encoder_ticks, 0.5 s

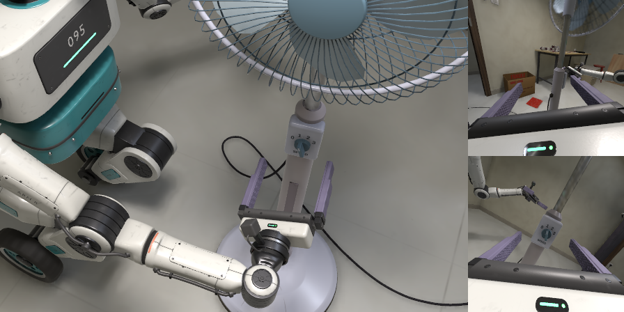R joints 52 -2 -8 36 95 -92 68, 568 61 637, -14 99 0, 93 13 34, 128. L joints -10 34 49 108 -67 79 -42, 426 392 727, 72 -69 -7, -66 -72 23, 128. Torso joints 20. Camera 688 -521 1487, -23 53 -82, 90 43 2
2639,2022,1960,2456,3125,1006,2820,128,1938,2433,2608,3275,1288,2947,1568,128,20

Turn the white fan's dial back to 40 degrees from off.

2610,2102,1994,2521,3149,928,2856,128,1938,2433,2608,3275,1288,2947,1568,128,20
